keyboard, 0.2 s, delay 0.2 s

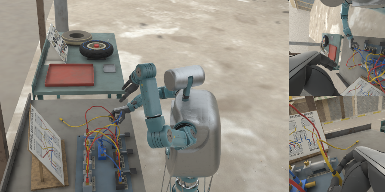R -112 1202 1758, -29 63 -72, -92 2 38, 2, tips 18 35 106, 19 58 108, 6 45 63. L -46 761 1353, -59 81 1, -11 -6 -99, 96, tips 15 12 123, 21 -106 124, 4 -106 125. Base. Camera 2153, 3 49 87, 100 -7 0

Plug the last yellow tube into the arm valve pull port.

R> d2 f13 s8 k2 q2 j1 x2 thumb 0 -2 0 index -1 2 0
